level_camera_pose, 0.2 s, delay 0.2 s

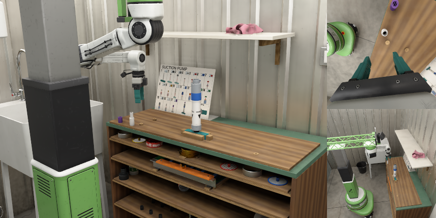R -143 438 1854, 0 100 -1, 18 1 98, 63. Base. Camera 607, -1 26 97, 100 3 0
R464610713500600499518501598063 B500500500

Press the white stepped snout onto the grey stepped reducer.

R452620721500600500518500598063
